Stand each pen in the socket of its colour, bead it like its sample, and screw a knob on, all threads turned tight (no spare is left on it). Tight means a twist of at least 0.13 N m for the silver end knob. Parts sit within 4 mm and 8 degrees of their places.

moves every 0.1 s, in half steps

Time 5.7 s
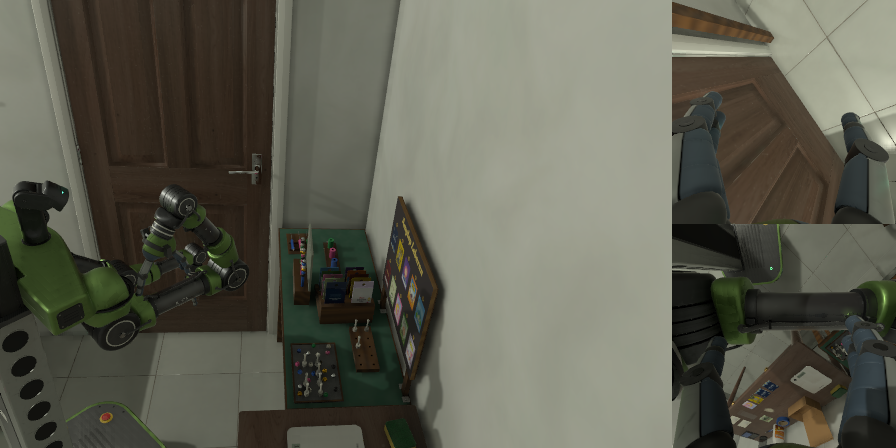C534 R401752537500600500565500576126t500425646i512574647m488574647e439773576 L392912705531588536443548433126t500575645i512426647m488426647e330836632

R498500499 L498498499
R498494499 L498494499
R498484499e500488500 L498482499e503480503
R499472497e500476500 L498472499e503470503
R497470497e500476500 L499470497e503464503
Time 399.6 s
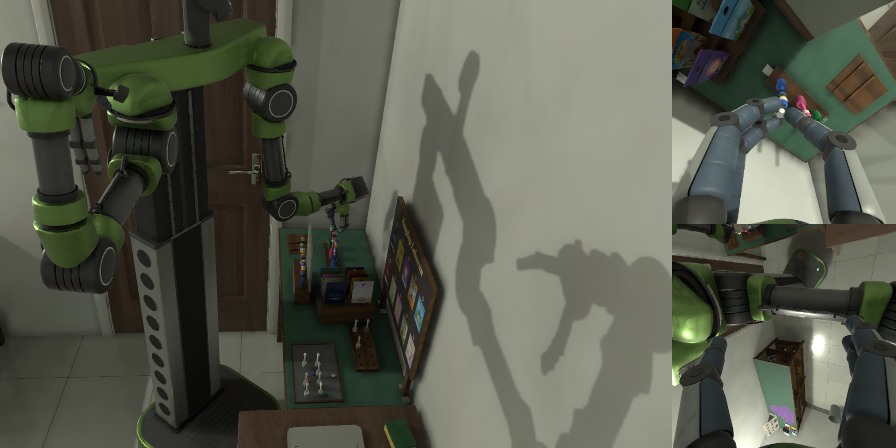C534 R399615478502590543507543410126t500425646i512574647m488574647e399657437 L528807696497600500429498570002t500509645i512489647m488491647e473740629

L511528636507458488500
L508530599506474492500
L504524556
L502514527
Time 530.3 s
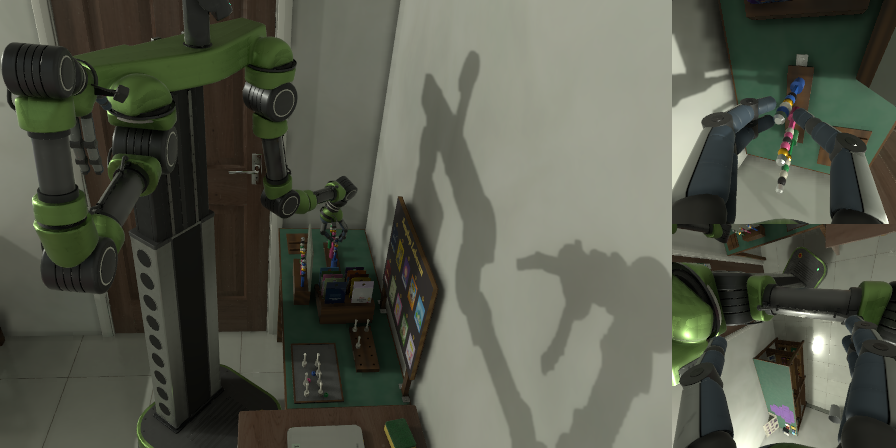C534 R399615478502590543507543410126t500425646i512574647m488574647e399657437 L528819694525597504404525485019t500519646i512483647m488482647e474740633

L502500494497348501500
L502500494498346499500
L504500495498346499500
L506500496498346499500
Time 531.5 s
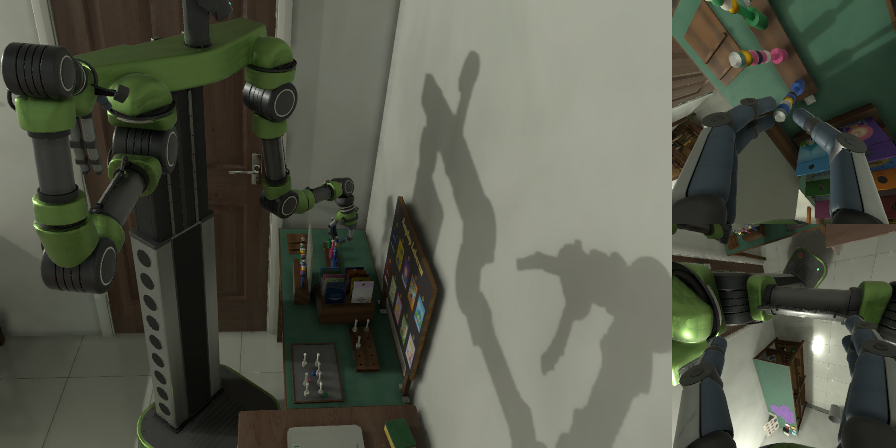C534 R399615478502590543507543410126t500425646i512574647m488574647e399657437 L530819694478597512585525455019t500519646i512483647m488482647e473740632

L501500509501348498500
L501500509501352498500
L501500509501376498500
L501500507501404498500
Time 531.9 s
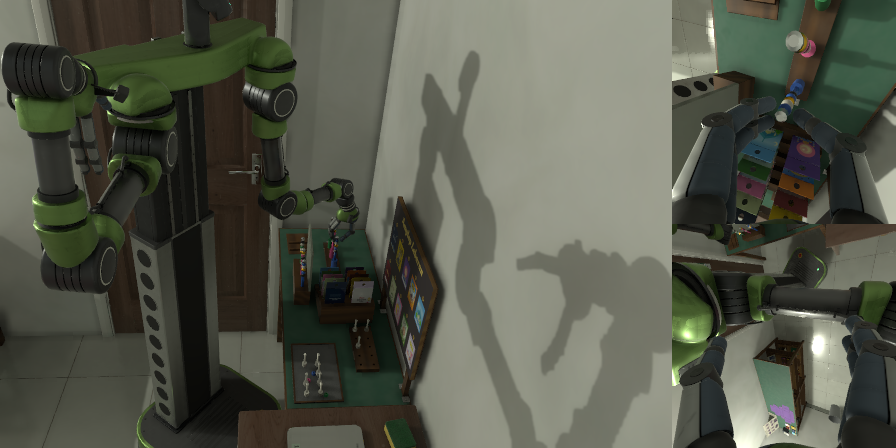C534 R399615478502590543507543410126t500425646i512574647m488574647e399657437 L530819694476597492592525530019t500519646i512483647m488482647e472740631

L499500506501442498500
hold
L499500502
L499500502500496500500
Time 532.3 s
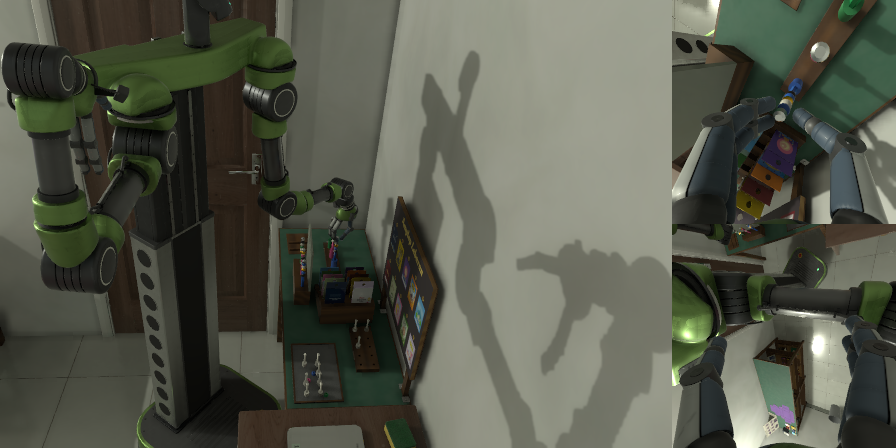C534 R399615478502590543507543410126t500425646i512574647m488574647e399657437 L530819695480597487582524552019t500519646i512483647m488482647e472740631

hold
hold
hold
Lt500490500i500509500m500509500
Lm500510500
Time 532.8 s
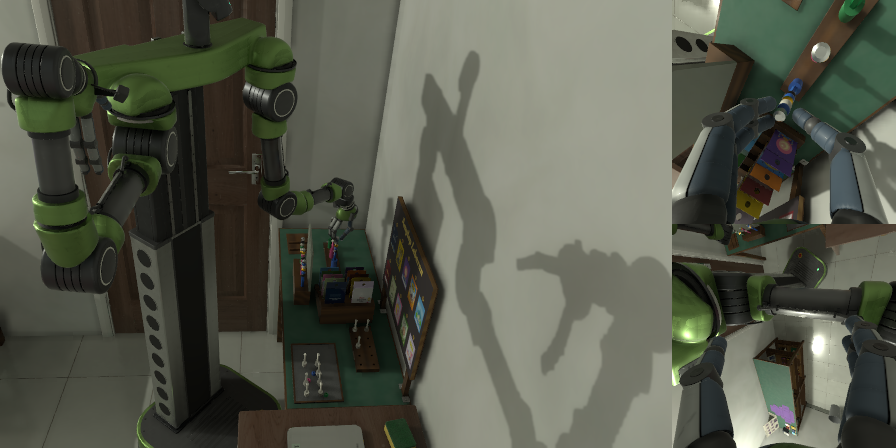C534 R399615478502590543507543410126t500425646i512574647m488574647e399657437 L530819695480597487582524552015t500517646i512484647m488484647e472740631

hold
hold
Lt500496499i500506498m500504499
Lt500495498i500508497m500505498
Lt500494497i500509497m500506498
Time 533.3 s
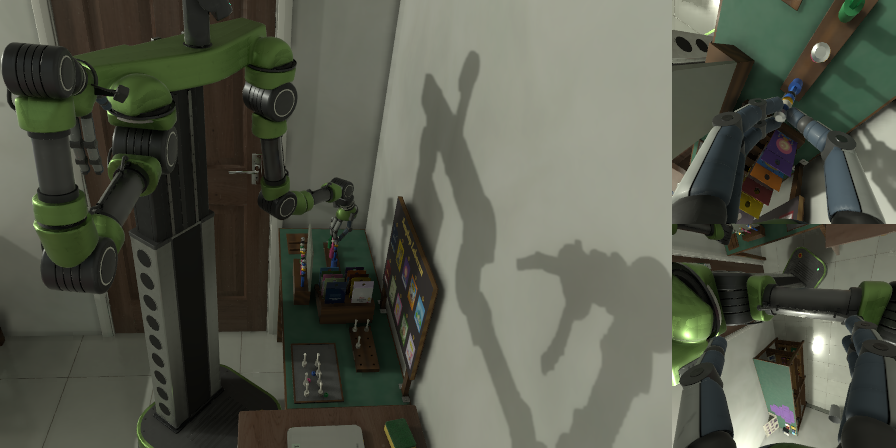C534 R399615478502590543507543410126t500425646i512574647m488574647e399657437 L530819695480597487582524552002t500510646i512491647m488491647e472740631

Lt500493496i500509496m500507497
Lt500492496m500507497
Li500506497m500508497
hold
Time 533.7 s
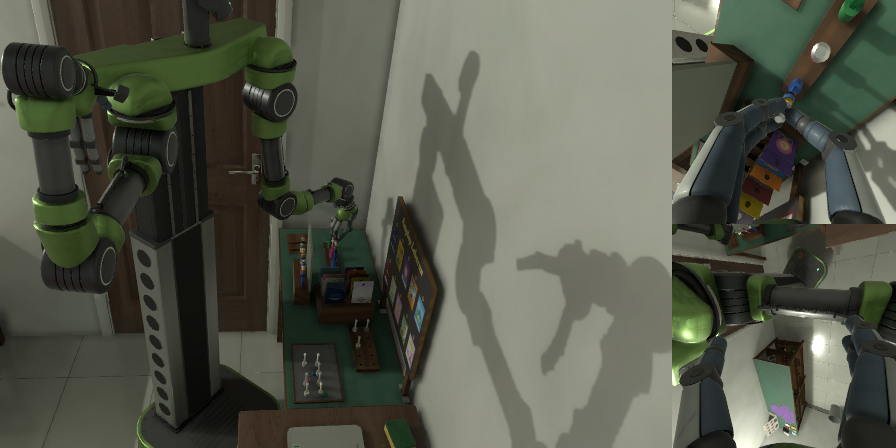C534 R399615478502590543507543410126t500425646i512574647m488574647e399657437 L530819695480597487582524552000t500509645i512494646m488491647e472740631

hold
L500500500500518500500
L501500498500542500500
L500500496500580500500
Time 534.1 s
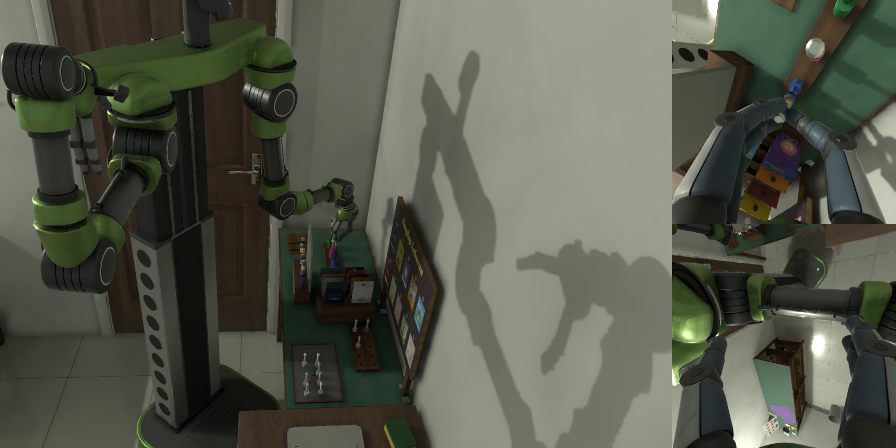C534 R399615478502590543507543410126t500425646i512574647m488574647e399657437 L530819695478597490587524542000t500509645i512494646m488492647e472740631

L501500494500614500500
L501500494500638500500
L501500494500648500500
L499500493498652499500
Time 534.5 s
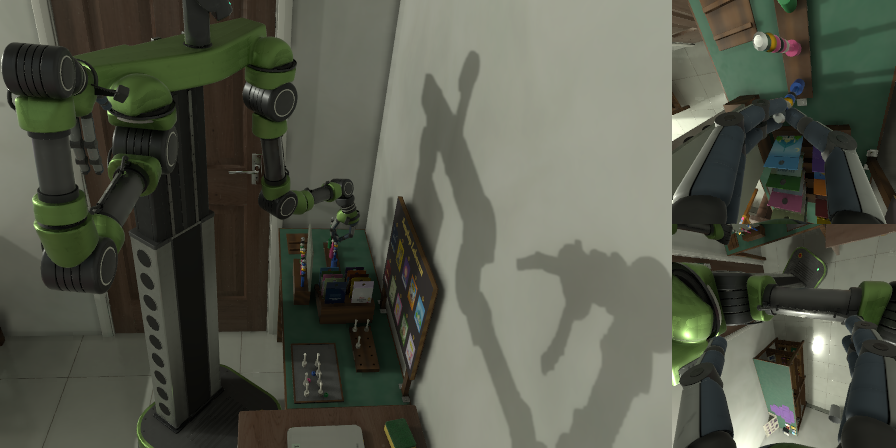C534 R399615478502590543507543410126t500425646i512574647m488574647e399657437 L530819694476597507593525475000t500509645i512494646m488492647e472740631

L496500494498654499500
L493500495498654499500t500500501i500496502m500500499
L492500494498654499500i500493502
L491500496497654501500t500499501i500492502m500501499
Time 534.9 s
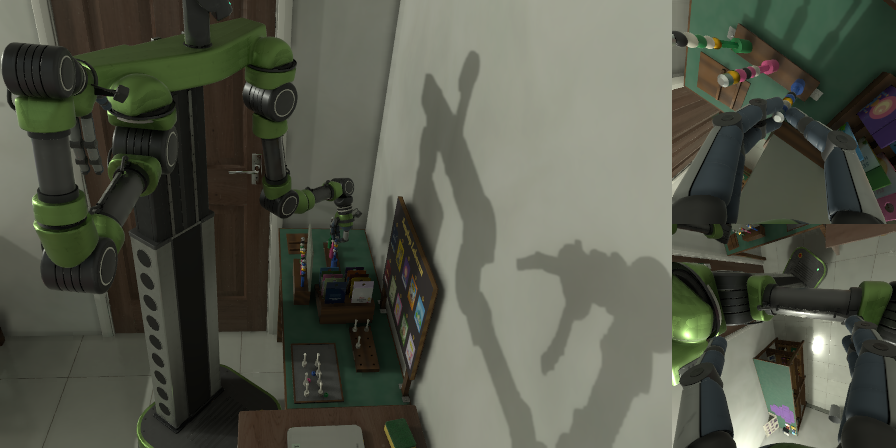C534 R399615478502590543507543410126t500425646i512574647m488574647e399657437 L530819693489597523544525414003t500510646i512489647m488491646e473740633

L490500498497654501500t500497500m500502499
L491498501497654501500t500496500i500501500m500502500
L490500502497654501500t500496499i500507498m500501501
L489500504497654501500
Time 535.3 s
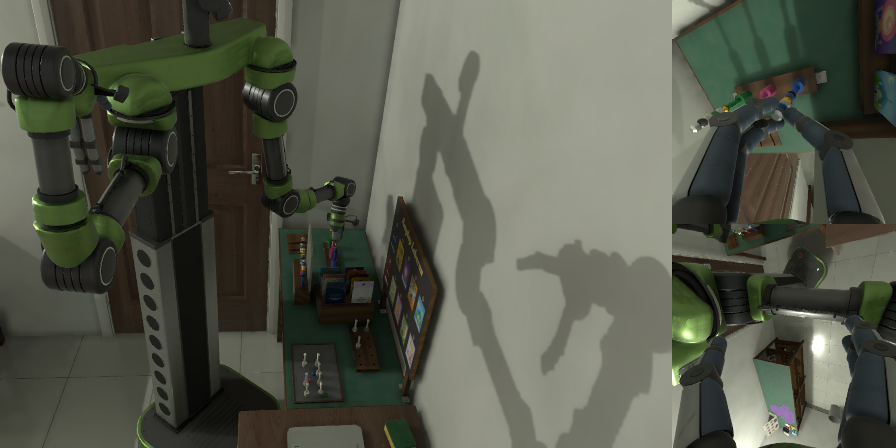C534 R399615478502590543507543410126t500425646i512574647m488574647e399657437 L529819693509597523465525410001t500508647i512487648m488494646e474740634

L491500507499654502500
L492500508499654502500t500501498m500496501
L494500508499654502500t500502497m500493501
L496500509499654502500t500502497m500491501
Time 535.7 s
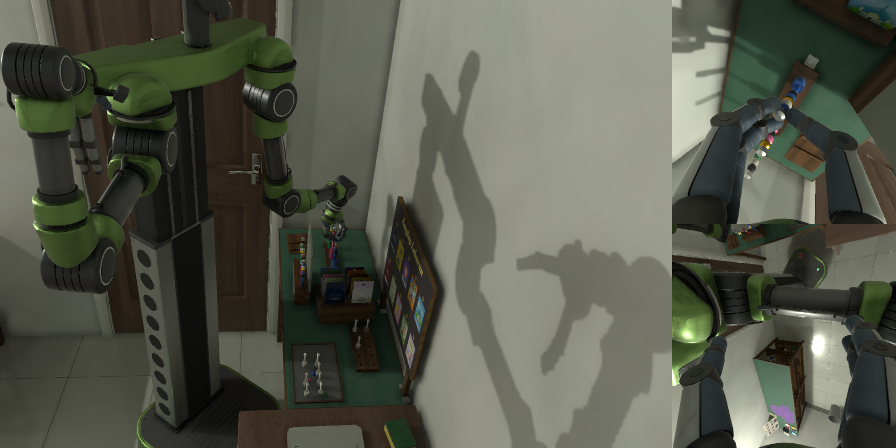C534 R399615478502590543507543410126t500425646i512574647m488574647e399657437 L528819694523597509410525465004t500511645i512489648m488491647e474740634

L496500509499654502500m500492501
L498500510499654502500t500498500m500496501
L499500508501654503500t500496501i500503499m500503500
L501500509502654501500t500497502i500503499m500506499
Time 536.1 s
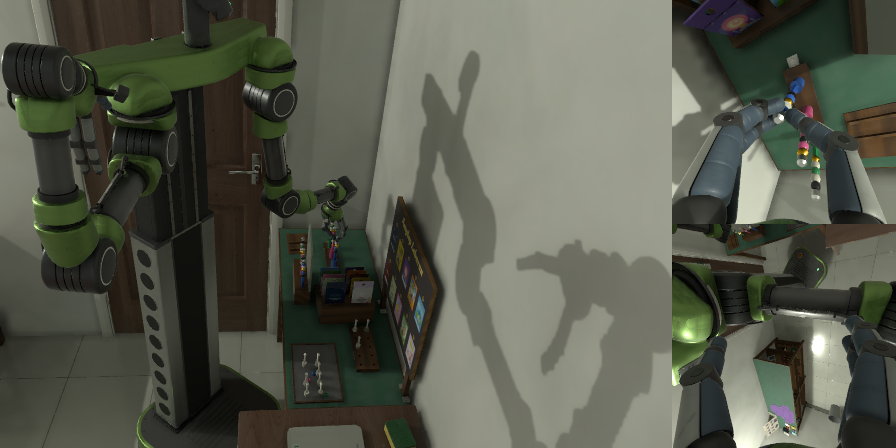C534 R399615478502590543507543410126t500425646i512574647m488574647e399657437 L528819695522597489413525544003t500510645i512493646m488486648e474740633

L503500508502654501500t500497502m500507498
L505500509502654501500t500497502m500511497
L508500508502654501500t500496501m500514496
L508500506502654501500t500496499m500515495
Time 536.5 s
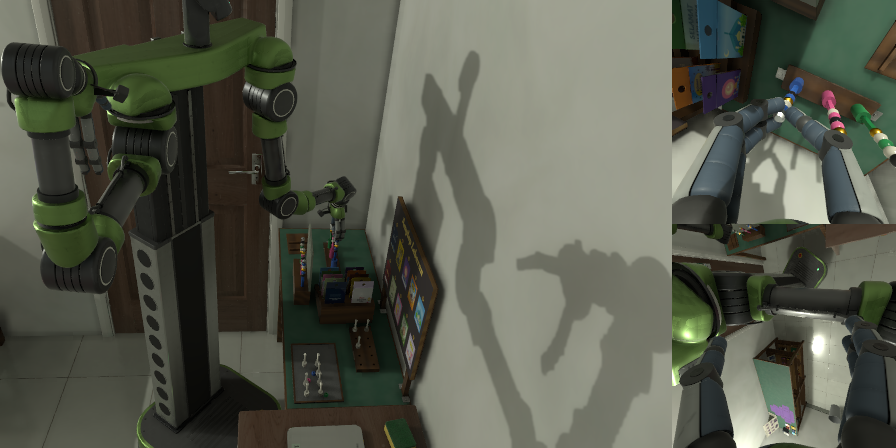C534 R399615478502590543507543410126t500425646i512574647m488574647e399657437 L529819695506597476475525593001t500510648i512492647m488492647e473740632

L507500503500648500500t500495496m500515494
L507502503503626499500t500494494m500513494
L505500504501596498500t500494493m500507495
L502500505501558498500
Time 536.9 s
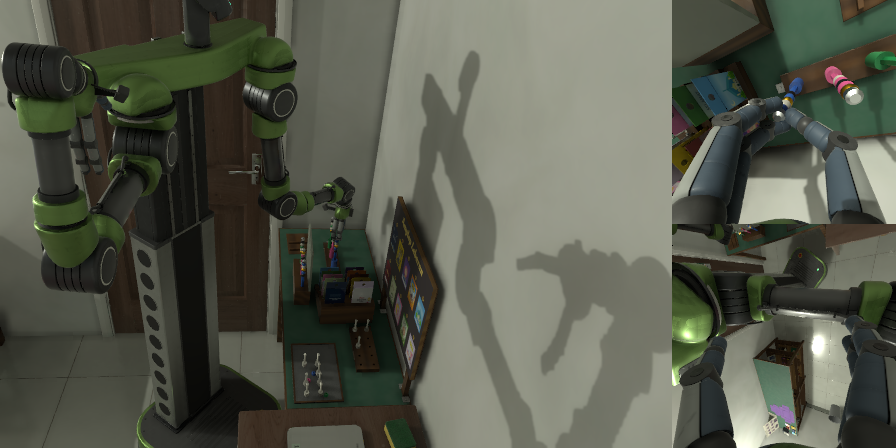C534 R399615478502590543507543410126t500425646i512574647m488574647e399657437 L530819695490597477537525589000t500509644i512490647m488502642e472740631

Lt500500501m500486504
Lt500500504m500478507
Lt500499505m500477508
Lt500500503m500477506
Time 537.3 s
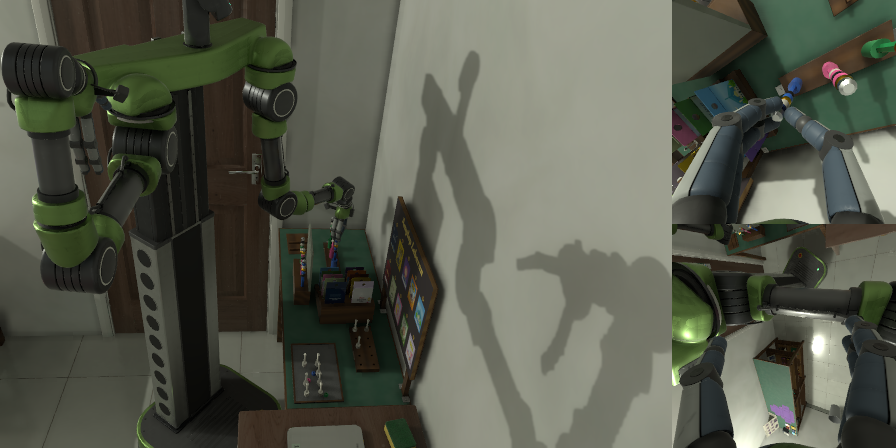C534 R399615478502590543507543410126t500425646i512574647m488574647e399657437 L530819695489597478544524586004t500509648i512491647m488484649e472740631

L497502501500500500500t500500499m500482505
Lm500503500
Lt500502498i500496501m500514496
Lt500511499i500487501m500506496
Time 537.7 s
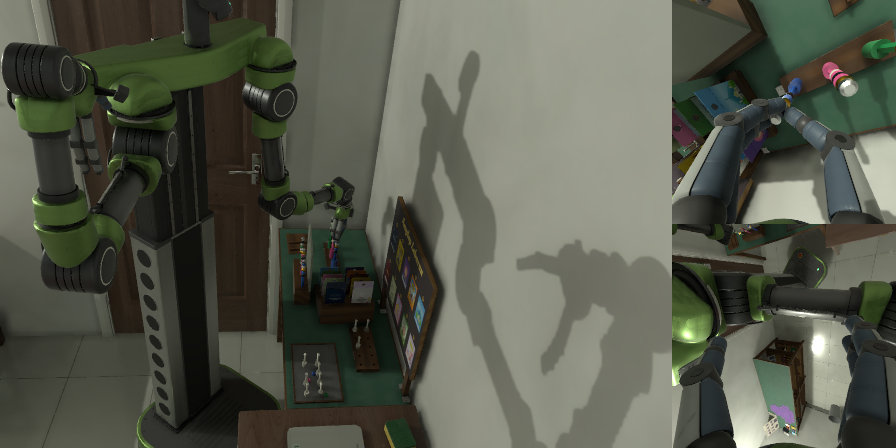C534 R399615478502590543507543410126t500425646i512574647m488574647e399657437 L530819695489597478544524586005t500509646i512494646m488481650e472740631

hold
Lm500496499
hold
hold
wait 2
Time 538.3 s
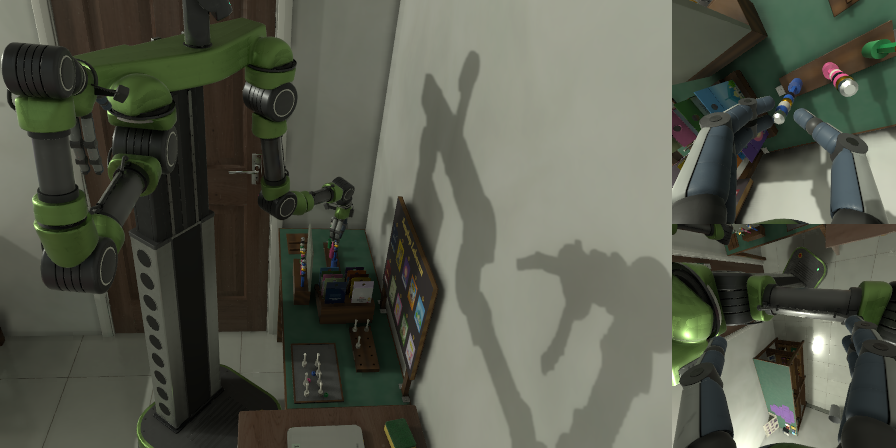C534 R399615478502590543507543410126t500425646i512574647m488574647e399657437 L530819695489597478544524586021t500520645i512481647m488481647e472740631

L497498501500482500500t500499500i500501500m500501500
L497498501500460500500
L493498501500420500500
L491500501500386500500m500501500
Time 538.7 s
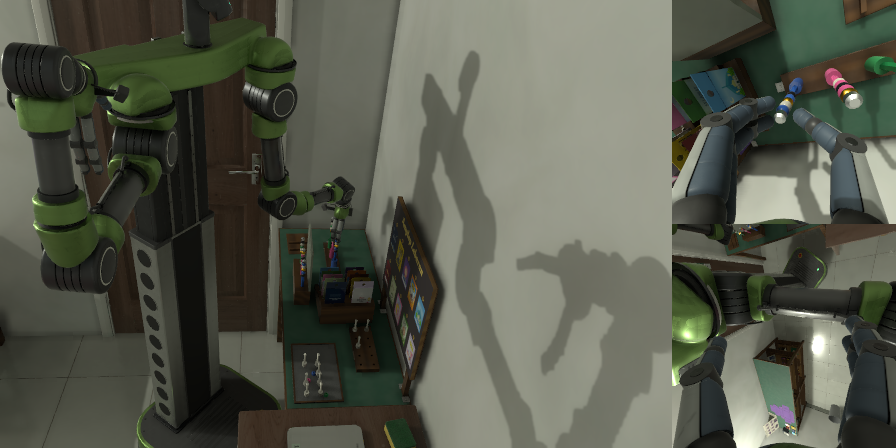C534 R399615478502590543507543410126t500425646i512574647m488574647e399657437 L529819695495597476521525595020t500519645i512482647m488482647e472740631

L490500502500362500500
L490500502500352500500
L491500501502348501500
L490500498502346501500
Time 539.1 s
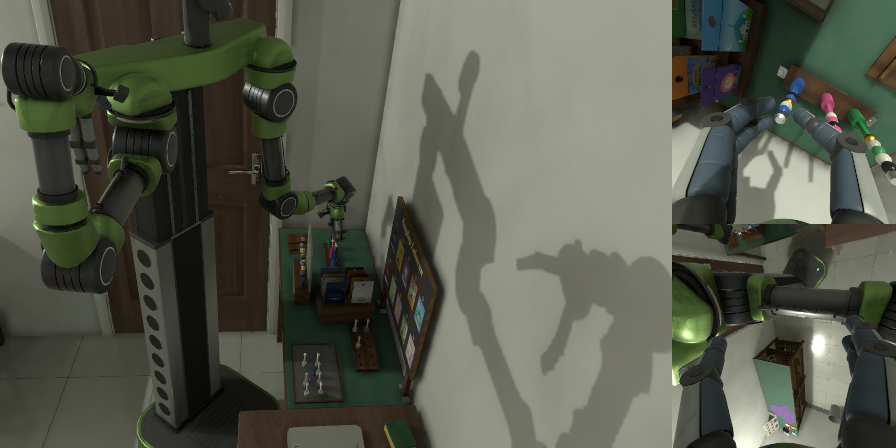C534 R399615478502590543507543410126t500425646i512574647m488574647e399657437 L528819695514597479448525582019t500519645i512482647m488482647e473740631

L491500496502346501500
L493500497500346500500
L493500495499346502500
L496500494497346501500
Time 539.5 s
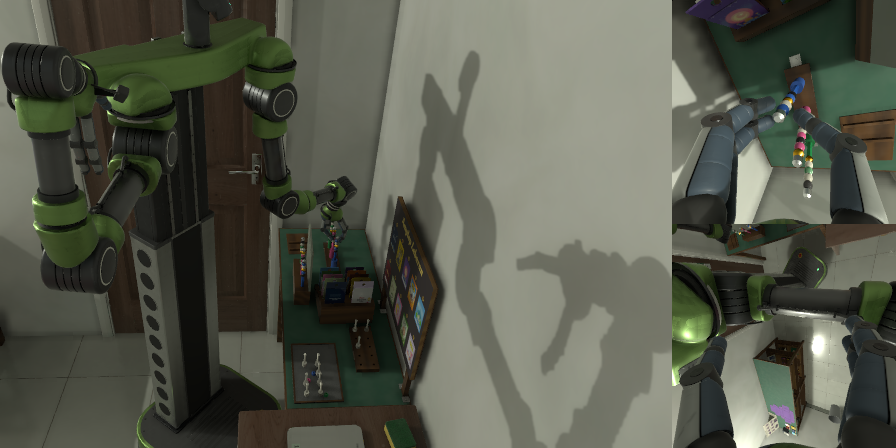C534 R399615478502590543507543410126t500425646i512574647m488574647e399657437 L528819694525597496405525516019t500519645i512482647m488482647e473740632

L499500493499348502500
L501500494499348502500
L502500494499348502500
L502500494498346499500
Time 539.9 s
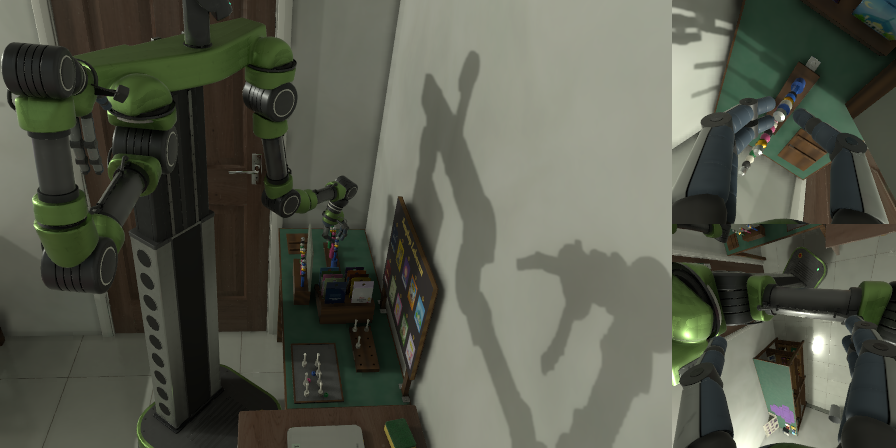C534 R399615478502590543507543410126t500425646i512574647m488574647e399657437 L529819693519597516424525440019t500519645i512482647m488482647e474740633

L504500495498346499500
L504500495498346499500
L505500498498346499500
L507500499498346499500
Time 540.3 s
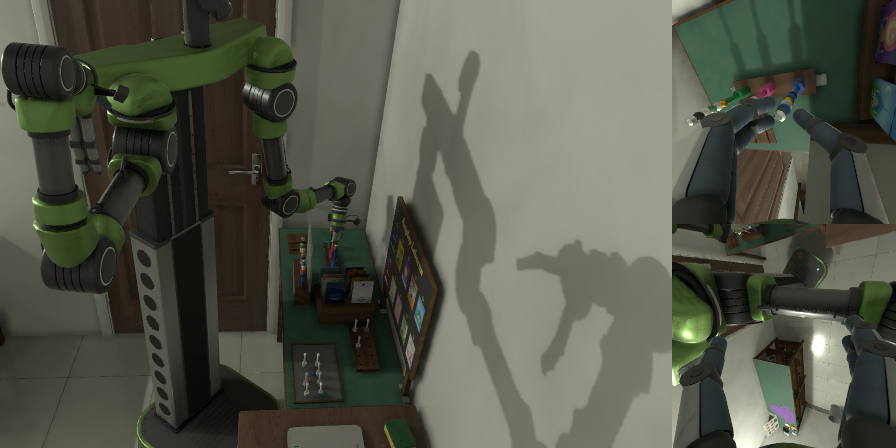C534 R399615478502590543507543410126t500425646i512574647m488574647e399657437 L529819693502597525493525404019t500519645i512482647m488482647e474740633

L508500501498346499500
L507500503498346499500
L507500505498346499500
L506500507499346497500
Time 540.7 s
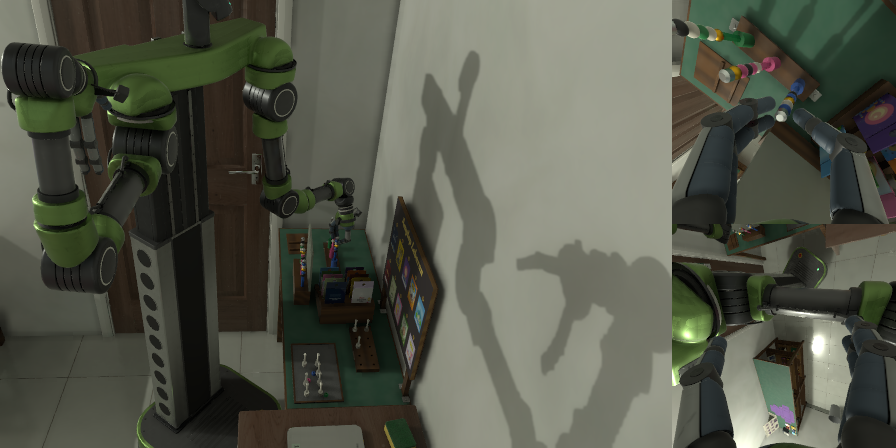C534 R399615478502590543507543410126t500425646i512574647m488574647e399657437 L530819693482597518567526430019t500519645i512482647m488482647e473740633

L505500509499346497500
L502500510499346497500
L501500509499346497500
L500500511501352498500
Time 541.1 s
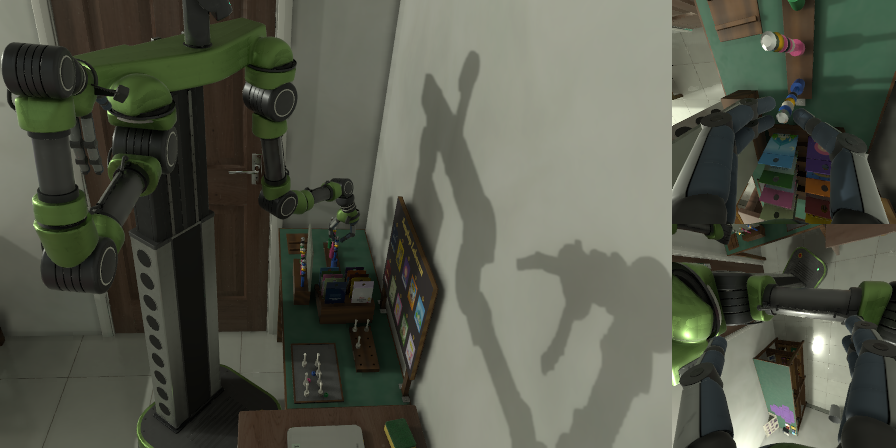C534 R399615478502590543507543410126t500425646i512574647m488574647e399657437 L530819694475597499597525503019t500519645i512482647m488482647e472740632

L501500509501376498500
L501498507501406498500
L500498504501442498500
hold
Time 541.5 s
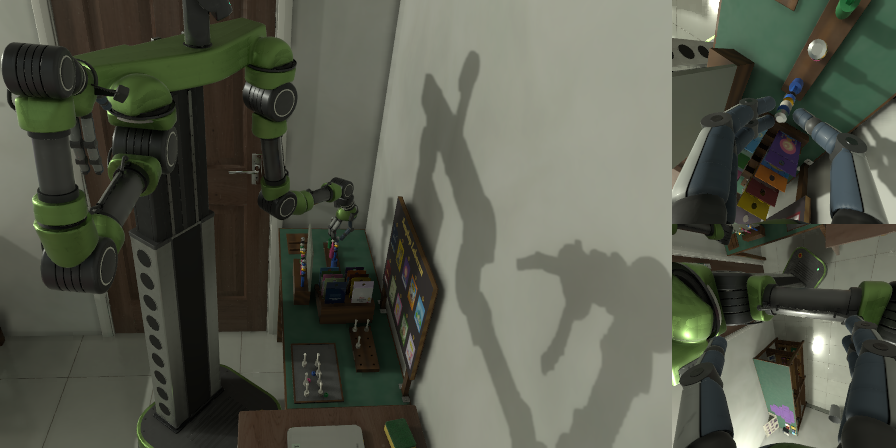C534 R399615478502590543507543410126t500425646i512574647m488574647e399657437 L530819695479597487583524550019t500519645i512482647m488482647e472740631

L499500502
hold
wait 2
Lt500491500i500508500m500509500
Lt500490500i500510500m500510500
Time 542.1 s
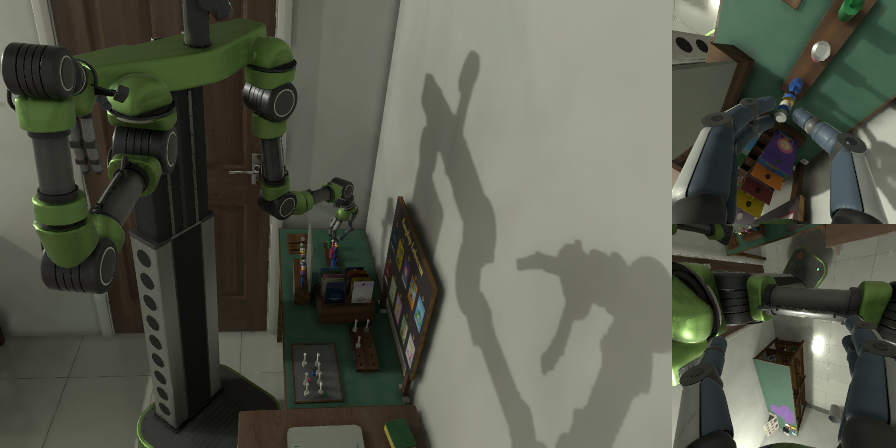C534 R399615478502590543507543410126t500425646i512574647m488574647e399657437 L530819695480597487582524552016t500517646i512484647m488484647e471740631

hold
hold
Lt500496500i500505499m500504499
Lt500494499i500506498m500506498
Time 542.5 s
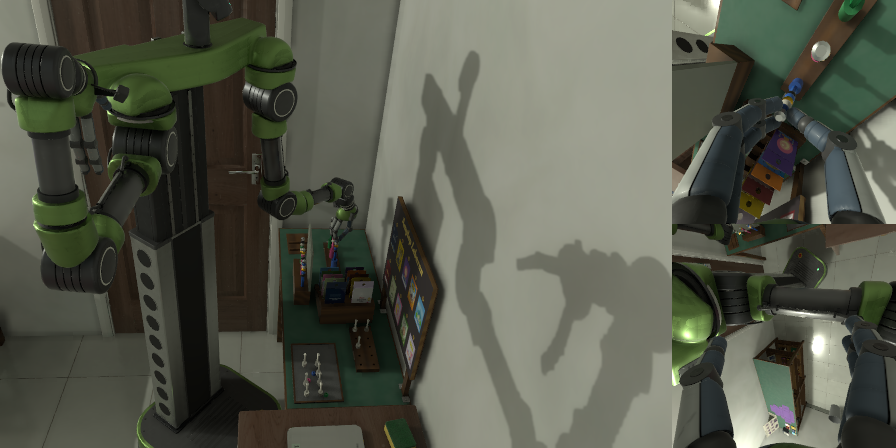C534 R399615478502590543507543410126t500425646i512574647m488574647e399657437 L530819695480597487582524552003t500511646i512490648m488490647e471740631

Lt500493498i500508497m500507497
Lt500492496i500508496m500508496
Lt500492495i500508495m500509496
Lt500492494i500508495m500509496
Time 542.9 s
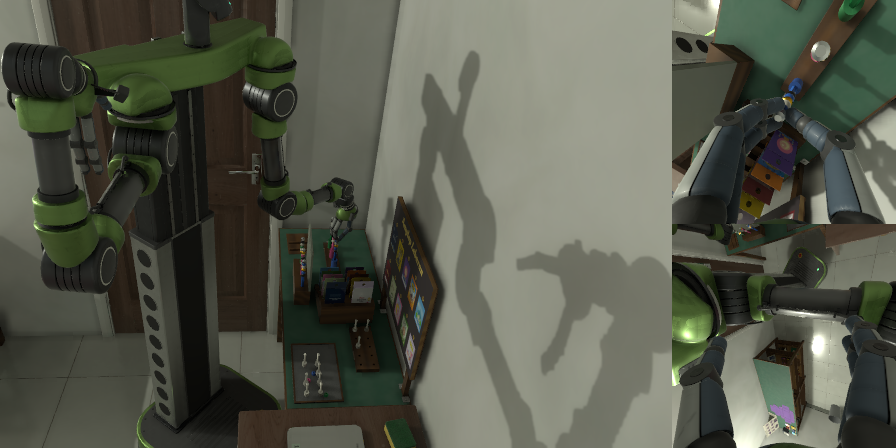C534 R399615478502590543507543410126t500425646i512574647m488574647e399657437 L530819695480597487582524552000t500509646i512492646m488492646e471740631

hold
hold
hold
hold
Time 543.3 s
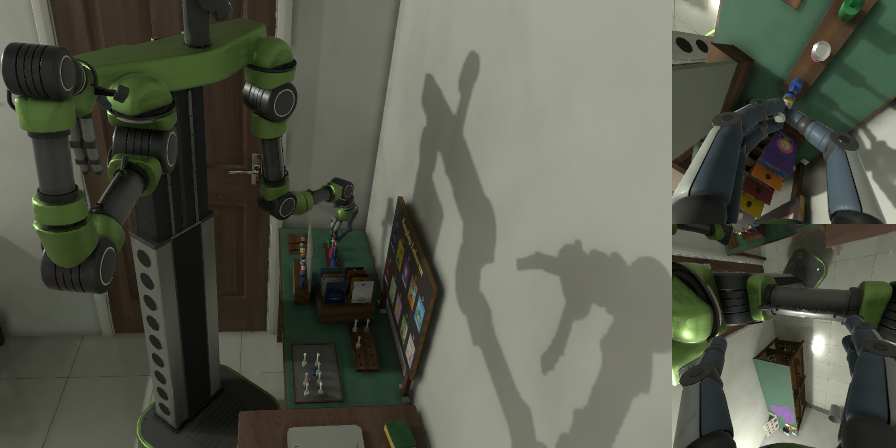C534 R399615478502590543507543410126t500425646i512574647m488574647e399657437 L530819695480597487582524552000t500510644i512493645m488493646e471740631

L499500502500516500500
L500500500500536500500
L502500496500570500500
L501500494500600500500
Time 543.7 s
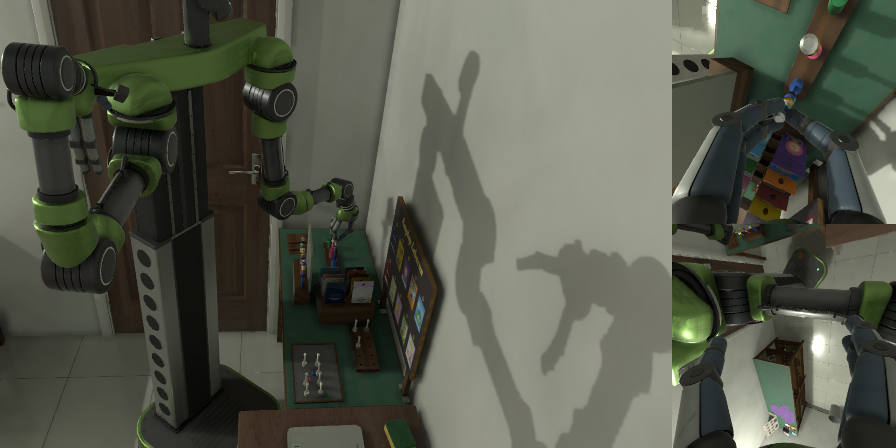C534 R399615478502590543507543410126t500425646i512574647m488574647e399657437 L530819694477597492591525532000t500509644i512492645m488494646e472740631

L501500494500622500500
L501500494500632500500
L499500493498634499500
L498500495498636499500
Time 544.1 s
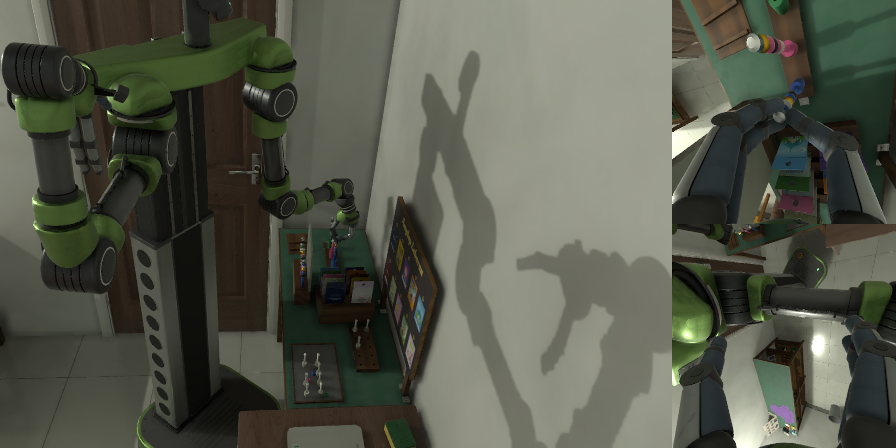C534 R399615478502590543507543410126t500425646i512574647m488574647e399657437 L530819693476597509591525466000t500509644i512492646m488496645e472740631

L496500494498636499500
L495500496498636499500t500500503i500501502m500493503
L493500497498636499500t500500505m500488505
L492500499498636499500t500499505i500503502m500485506
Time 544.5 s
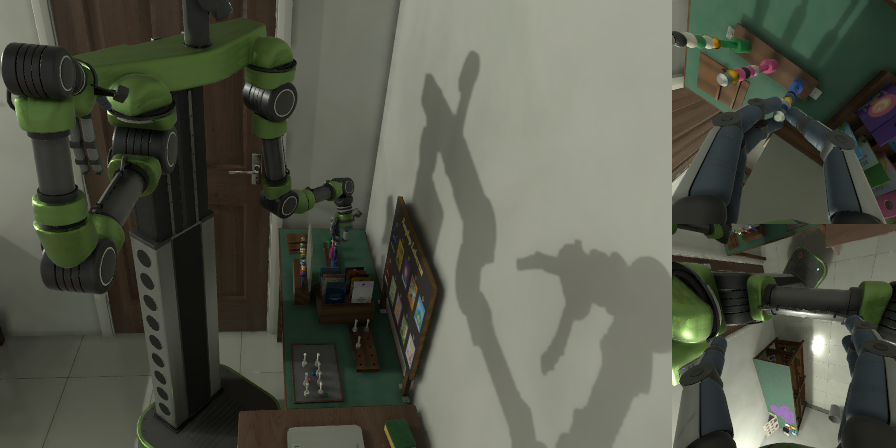C534 R399615477502590543507543410126t500425646i512574647m488574647e399657437 L530818692489597522544525414004t500511648i512489648m488490648e473740632

L491502501500636500500t500497502i500507499m500485504
L491502501499636502500t500495498i500508497m500495501
L490500502499636502500t500496494i500503497m500506497
L490500502499632502500t500503496i500498499m500510497
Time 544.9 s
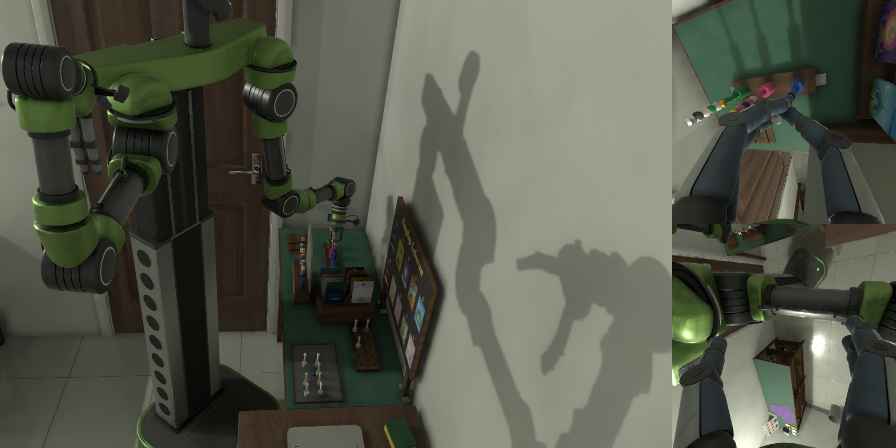C534 R399615478502590543507543410126t500425646i512574647m488574647e399657437 L529819693507597524474525407001t500508646i512496646m488484649e474740633

L492498503497610501500t500506496m500509497
L494498504497584501500t500503495i500497501m500513496
L497500503497552501500t500500497i500497501m500515494
Lt500497501i500496501m500515494
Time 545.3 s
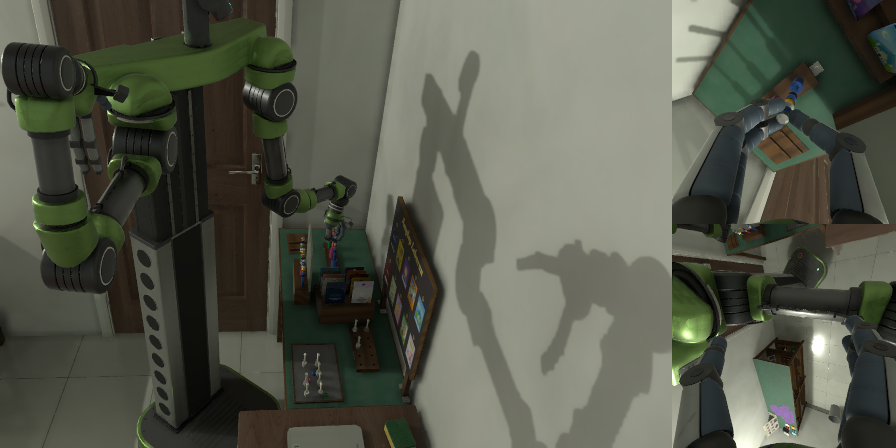C534 R399615478502590543507543410126t500425646i512574647m488574647e399657437 L528819693516597518436524427003t500514642i512492647m488495646e474740634

Lt500493504m500511494
Li500499500m500507496
Li500503499m500497500
hold
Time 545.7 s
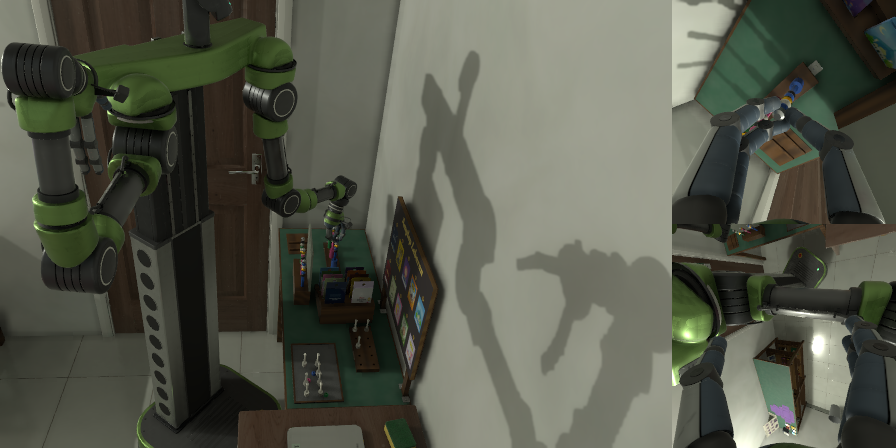C534 R399615478502590543507543410126t500425646i512574647m488574647e399657437 L528819693516597517434524429000t500509647i512488648m488500643e475740634

hold
Li500508497m500486506
L499500502i500507497m500488505
Lt500499500i500502499m500498501
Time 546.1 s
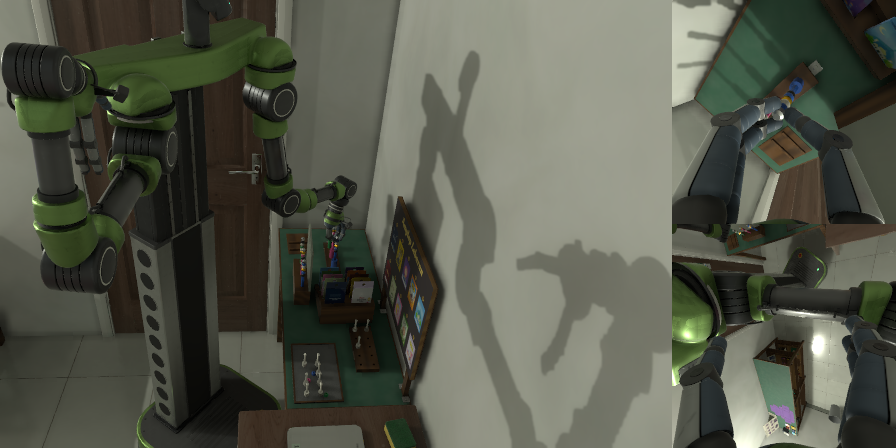C534 R399615478502590543507543410126t500425646i512574647m488574647e399657437 L528819693516597518434524428001t500508647i512488648m488491647e475740634

Lt500501500i500498500m500506496
Lt500503500i500497500m500506496
Lt500504500i500496500m500502498
Lt500504500i500496500m500499499
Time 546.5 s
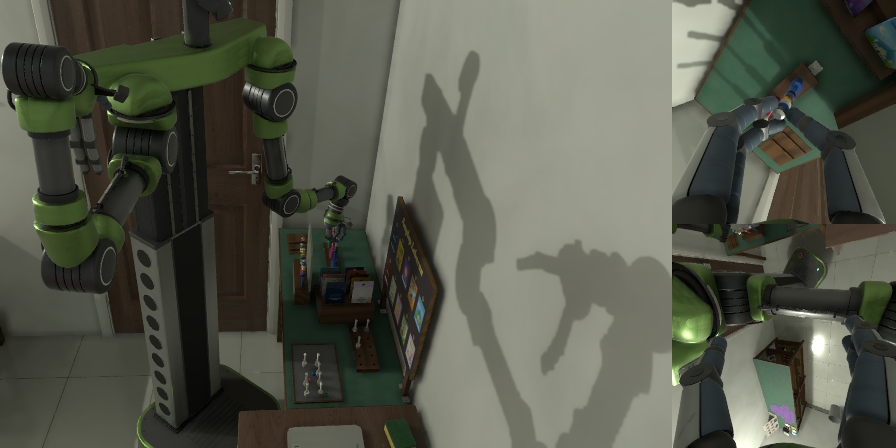C534 R399615478502590543507543410126t500425646i512574647m488574647e399657437 L528819693516597518434524428005t500512647i512484648m488495643e475740634

Lt500511499i500491499m500486502
Lt500509499i500495499
Lt500506499i500499499m500490502
Lt500501499
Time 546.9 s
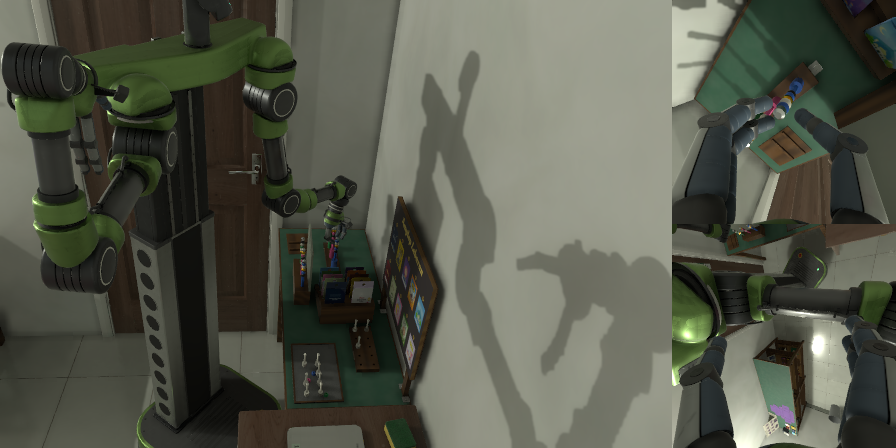C534 R399615478502590543507543410126t500425646i512574647m488574647e399657437 L528819693516597518434524428022t500520645i512480647m488482646e475740634

Lm500498501
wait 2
Lt500489500i500512499m500510500
hold
Li500509500m500509500
Li500504500
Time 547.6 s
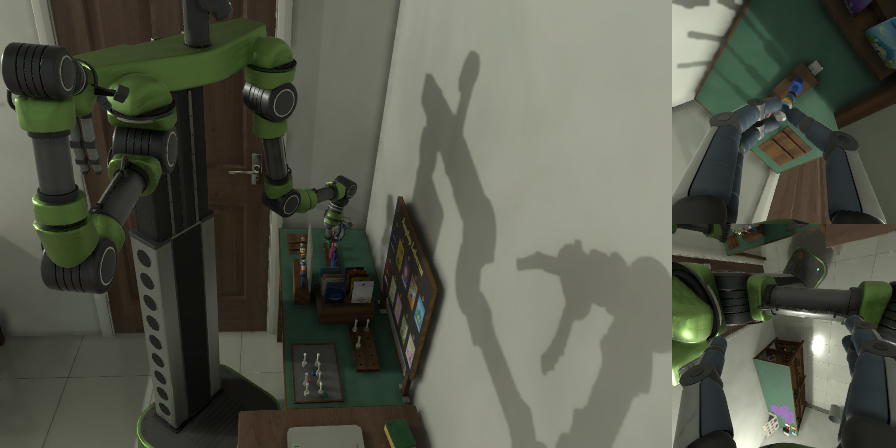C534 R399615478502590543507543410126t500425646i512574647m488574647e399657437 L528819693516597518434524428004t500511646i512490647m488490647e475740634

Lt500496500i500505500m500504500
Lt500494499i500507499m500505500
Lt500493498i500508498m500506499
Lt500492497i500509496m500507498
Lt500492496i500509495m500507496
Lt500491495i500508494m500507495
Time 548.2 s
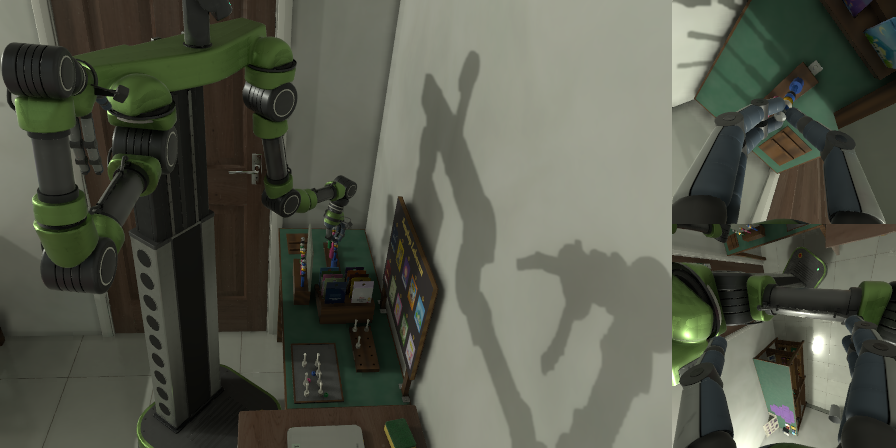C534 R399615478502590543507543410126t500425646i512574647m488574647e399657437 L528819693516597518434524428000t500510646i512493647m488492647e475740634

hold
L499500502t500499500i500498501m500500499
Lt500500501i500496503m500500501
Lt500500501i500496504
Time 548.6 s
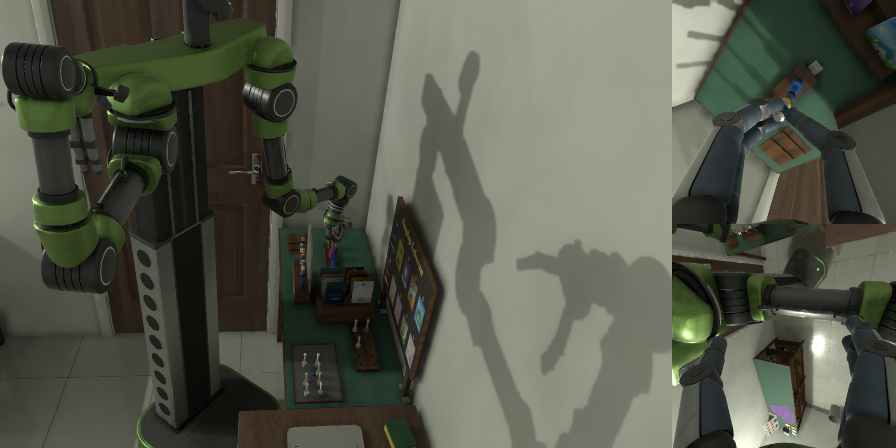C534 R399615478502590543507543410126t500425646i512574647m488574647e399657437 L528819693516597518434524428002t500510646i512491647m488490647e475740634

Lm500504500
Lt500499499i500500501m500506499
Lt500498498i500502498m500508497
L498502504500514500500
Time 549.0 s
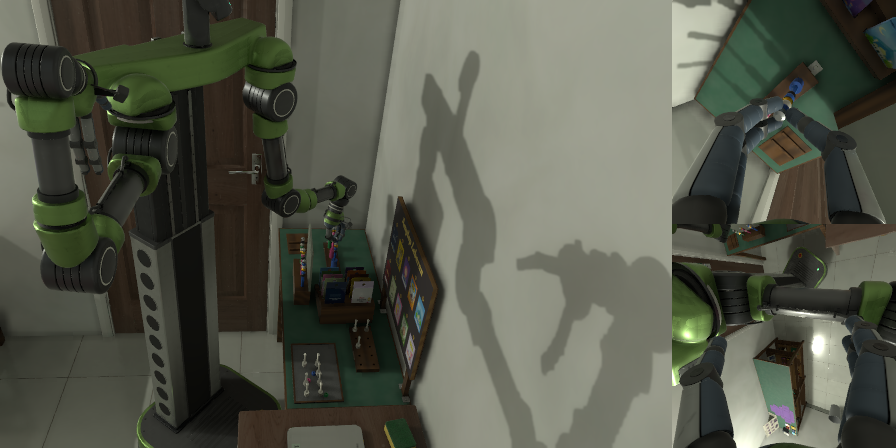C534 R399615478502590543507543410126t500425646i512574647m488574647e399657437 L528819693516597518434524429001t500510646i512491648m488492647e474740634

L496502505502532501500
L497502507502564501500t500498500m500499499
L495502507500594500500t500497500i500503498m500498499
L496500509500618500500t500496500i500504498m500497500
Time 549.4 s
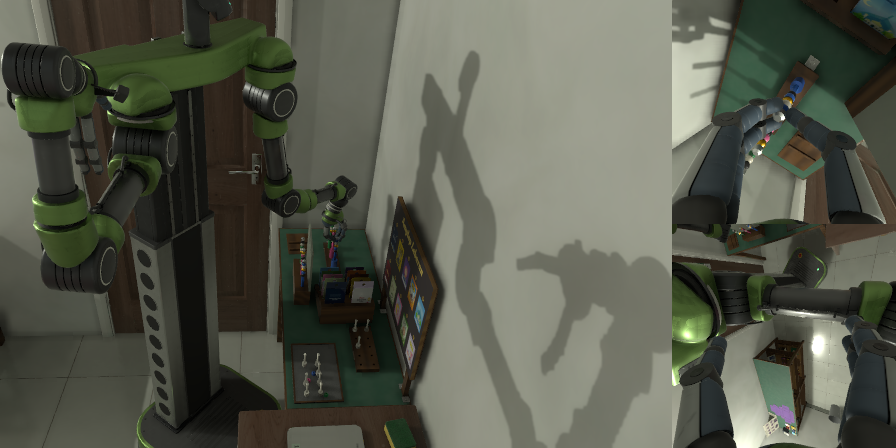C534 R399615478502590543507543410126t500425646i512574647m488574647e399657437 L528819693522597511414525456002t500510646i512491647m488491646e474740634

L496500509500630500500t500495499i500505497m500499499
L498500510500634500500t500495499i500506497m500501500
L500500511500634500500t500495498i500507497m500503500
L502500512502636501500
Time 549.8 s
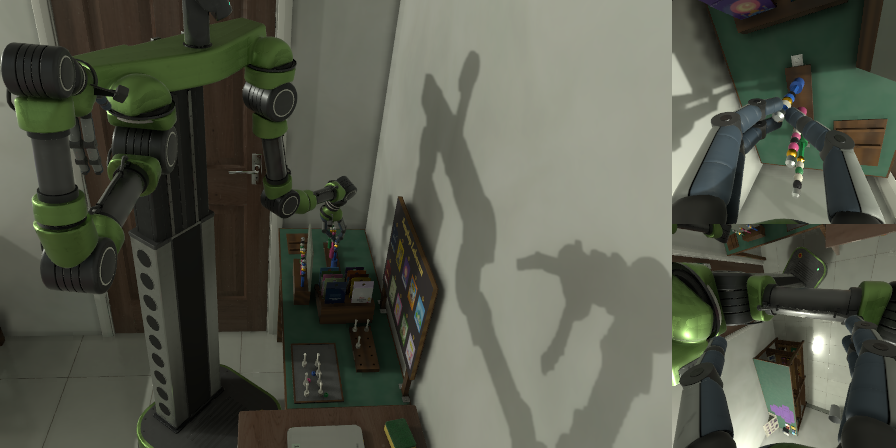C534 R399615477502590543507543410126t500425646i512574647m488574647e399657437 L528819694524597494406525523001t500509646i512490647m488492646e474740633

L502500512502636501500
L504500511502636501500
L505500509502636501500
L506500507502636501500t500501499i500504499m500497500
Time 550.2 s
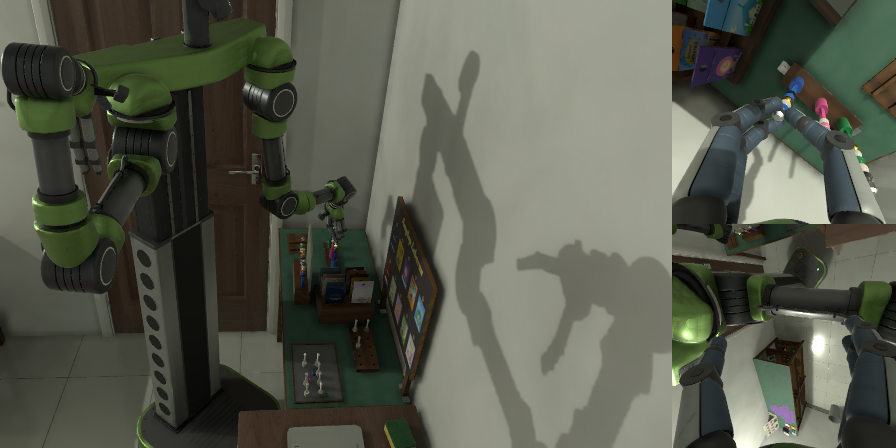C534 R399615478502590543507543410126t500425646i512574647m488574647e399657437 L528819695516597481439525575000t500509646i512490647m488494646e473740632

L507500505500636500500i500506499m500496501
L507500503500636500500i500508498m500494502
L505500504500634500500t500499499i500511497m500493503
L505500504503616499500t500497499i500513495
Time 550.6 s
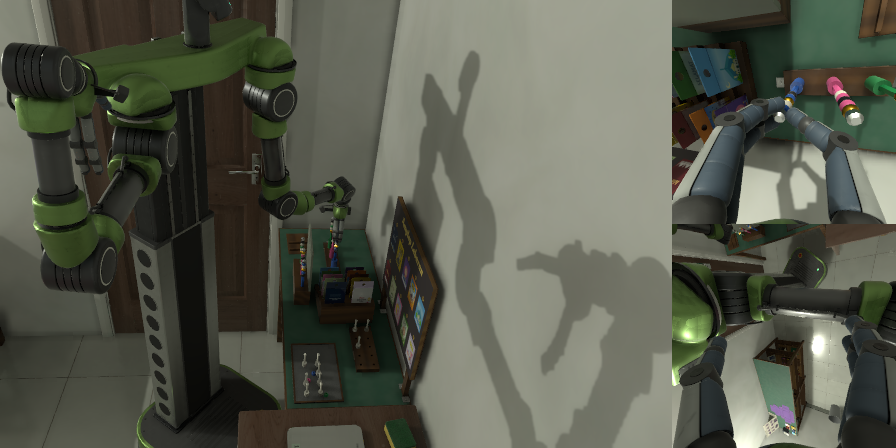C534 R399615477502590543507543410126t500425646i512574647m488574647e399657437 L529819695496597475514525596003t500511645i512494647m488488648e472740631

L505500504503590499500t500496499i500511495m500499501
L503500503503558499500t500498501i500495501m500507498
Li500486503m500511495
Li500483504m500511495
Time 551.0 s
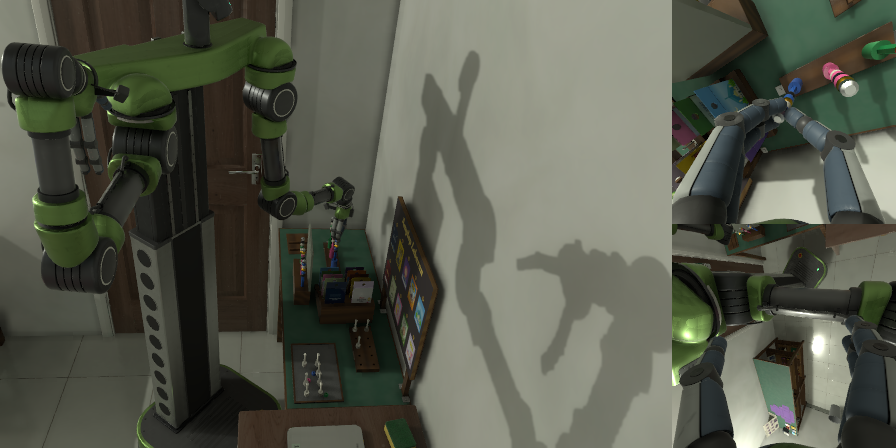C534 R400615478502590543507543410126t500425646i512574647m488574647e399657437 L530819695489597479544524587002t500510646i512492646m488489648e472740631

Li500482503
Lt500498499i500490502
Lt500497498i500504500
Li500509499m500506497
